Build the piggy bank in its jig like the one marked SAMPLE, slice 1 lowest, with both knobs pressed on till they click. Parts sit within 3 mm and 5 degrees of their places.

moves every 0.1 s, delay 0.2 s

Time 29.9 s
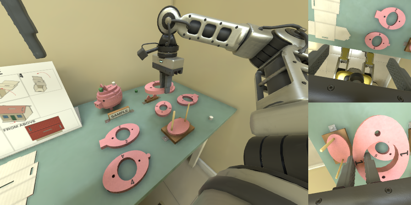C536 R511552340500600500442500582018e579513322 L447510280500600500582500557110e416475218 E465535

hold
R506502494
R513504487
R519505480
R522506476
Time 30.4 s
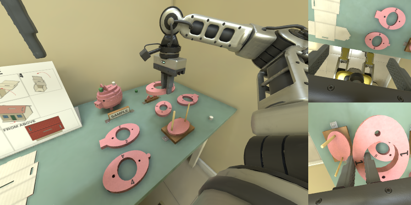C536 R513553338500600500440500580018e580513321 L447510280500600500582500557110e416475218 E465535

R524506475
R524506475500501499500
R524507475
R522507476
R517508482499500500500
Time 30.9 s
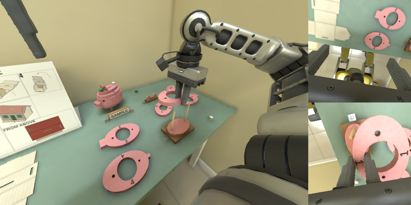C536 R525556325500600501441499580018e592522315 L447510280500600500582500557110e416475218 E465535

R510510490
R504510496
R501511499
R500518500
R500525500
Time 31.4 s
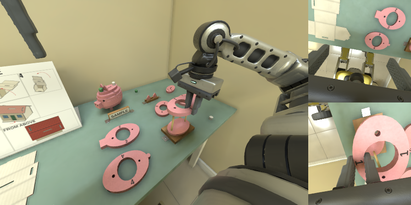C536 R532561318500600500441500580018e599529310 L447510280500600500582500557110e416475218 E465535

R500530500
R500533500
R500533500
R500531500
R500524500
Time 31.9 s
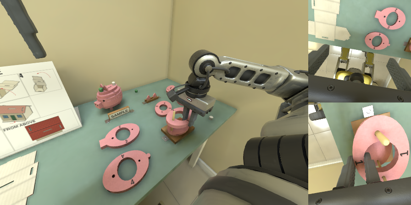C536 R532577318500600500441500580018e602534307 L447510280500600500582500557110e416475218 E465535

R500515500
R500507500
hold
hold
R500501500500500500511
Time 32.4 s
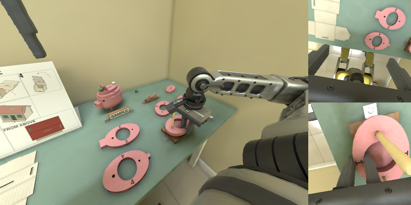C536 R532586318500600500441500580018e603537306 L447510280500600500582500557110e416475218 E465535

hold
hold
hold
R500494500
R499484501
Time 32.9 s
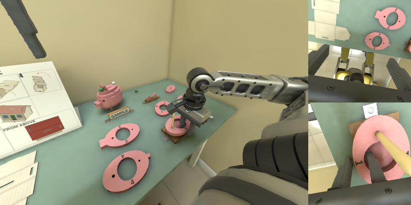C536 R532586318500600500441500580029e603537306 L447510280500600500582500557110e416475218 E465535

R499473501
R500464500
R500459500
R500458500
R498458500e491481507
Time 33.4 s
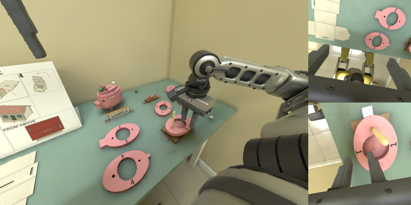C536 R532573318500600500441500580029e602534307 L447510280500600500582500557110e416475218 E465535

R495458500e489475508
R485464502500501500500e483470511
R470477504e474467516
R458493506500501500500
R452510506500502500500
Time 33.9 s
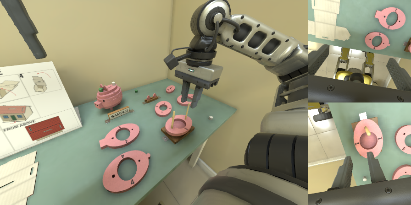C536 R527551319500600500441500581029e596523312 L447510280500600500582500557110e416475218 E465535

R450520506500502500503
R450524506
R451524507500501501500
R451524507500501501500
R450525506500501501500e451494511
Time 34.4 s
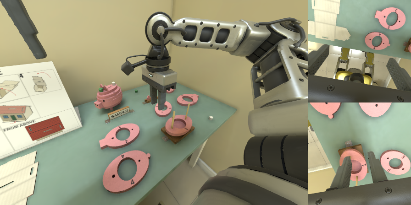C536 R500558322501600500443501582032e574509323 L447510280500600500582500557110e416475218 E465535

R450525506500502501500
R451523507
R453523507501501501500
R459520506
R470515504
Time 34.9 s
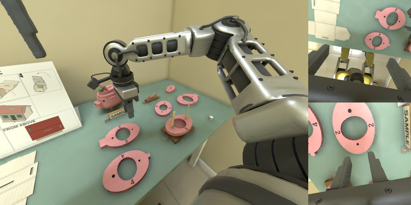C536 R473571325501600499445501584032e547507329 L447510280500600500582500557110e416475218 E465535

R482509503500501501500
R492504502
hold
hold
hold
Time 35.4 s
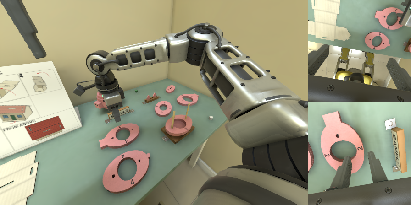C536 R461576327500600500447500585032e532511329 L447510280500600500582500557110e416475218 E465535

R501511500
R502522500
R502530500
R501532501e495511503
R500527501
R500519500
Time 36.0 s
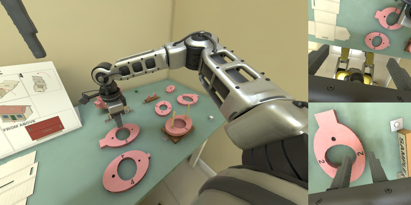C536 R462587327500600500447500585032e532515331 L447510280500600500582500557110e416475218 E465535

R500510500
hold
hold
R500499499500500500483
hold
R500500500
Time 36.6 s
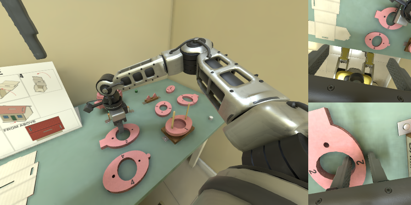C536 R462594327500600500447500585032e531518331 L447510280500600500582500557110e416475218 E465535

hold
hold
R500500500500500500495
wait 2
R501489501500500500492
R504478503
R515470509500499500500
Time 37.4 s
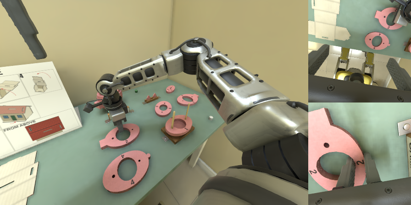C536 R462594327500600500447500585018e531518331 L447510280500600500582500557110e416475218 E465535

R527467516
R533465521500498500500
R534464522500497499500
R534464522500498499500
R535464522500498499500e531490493
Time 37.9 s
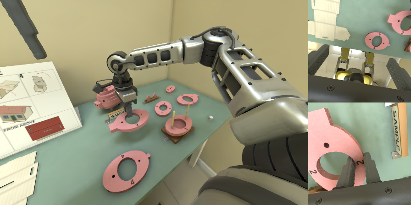C536 R474576335499600500444499583018e544512331 L447510280500600500582500557110e416475218 E465535

R534465521500498499500e528491492
R531467520500498500500e524495493
R525474516e518497494
R518482511500499499500
R509491506
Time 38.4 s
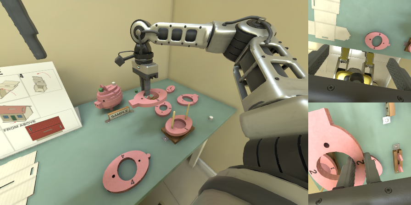C536 R492557346499600500441500581018e561508327 L447510280500600500582500557110e416475218 E465535

hold
hold
hold
R509503494
R520505488500499501500
R529505483
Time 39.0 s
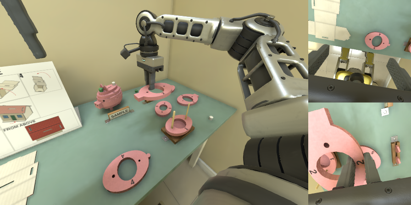C536 R496553348501600500441500580018e563507326 L447510280500600500582500557110e416475218 E465535

R534506480
R536507479499499499500
R534508480
R526510484500499500500
R517511490
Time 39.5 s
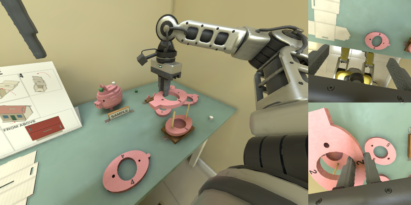C536 R511556339499600500439500579018e580514321 L447510280500600500582500557110e416475218 E465535

R508510495
R502510498
R500515500
R500522500
R500526500e502505499
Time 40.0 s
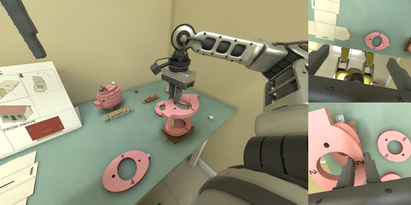C536 R520562334500600500438500579018e589521318 L447510280500600500582500557110e416475218 E465535

R499529500
R499529501
R500528500
R500521500
R500513500
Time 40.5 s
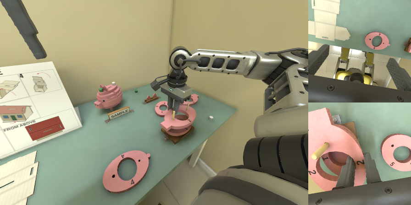C536 R520576334500600500439500579019e590524318 L447510280500600500582500557110e416475218 E465535

R499507500
hold
hold
R500501500500500500511
hold
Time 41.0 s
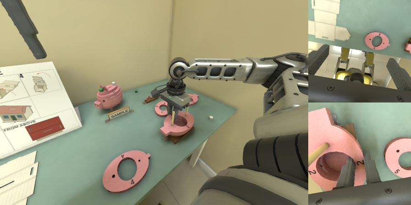C536 R520583334499600500439500579018e590526318 L447510280500600500582500557110e416475218 E465535

hold
hold
R500499501
R500491501
R502481502
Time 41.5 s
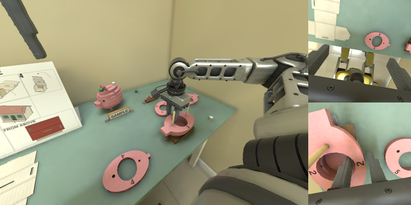C536 R520583334499600500439500579029e590526318 L447510280500600500582500557110e416475218 E465535

R510478511
R520481522500501499500
R528491531500502499500
R533500536500502500503
R535504538500503500500
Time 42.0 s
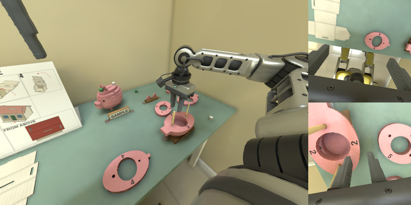C536 R526574341500600500439500579029e592526316 L447510280500600500582500557110e416475218 E465535

R535504538
R535503538501502499500
R535503538501502499500
R534503537501502500500e498496500
R531504534500502500500
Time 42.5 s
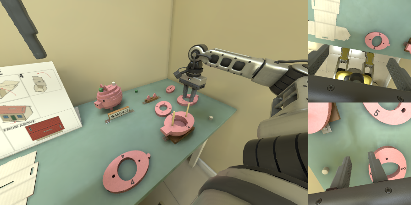C536 R545575362500600500443500582032e597531312 L447510280500600500582500557110e416475218 E465535

R524502527501502499500
R516502519
R508500510
R502500503
hold
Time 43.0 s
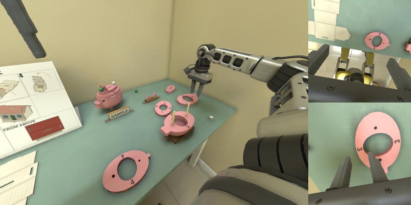C536 R559577376500600500445500584032e595529314 L447510280500600500582500557110e416475218 E465535

hold
R500511500
R500522500
R501530500
R501532500
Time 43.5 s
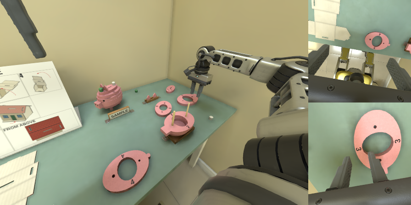C536 R559580376500600500445500584032e595529314 L447510280500600500582500557110e416475218 E465535

R500527500
R500519500500500501500
R500510499
hold
hold
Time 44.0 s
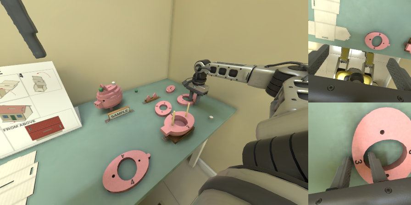C536 R559594376500600500445500584032e595532314 L447510280500600500582500557110e416475218 E465535

R500499500500500500483
hold
hold
hold
hold
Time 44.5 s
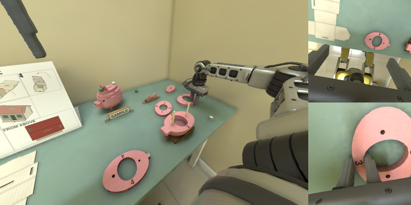C536 R559594376500600500445500584019e596532314 L447510280500600500582500557110e416475218 E465535

R500500501500500500495
hold
R500500500
hold
R500498500500501500492
R499490499500503500500
R498481497500506500500
R493478493500518500500
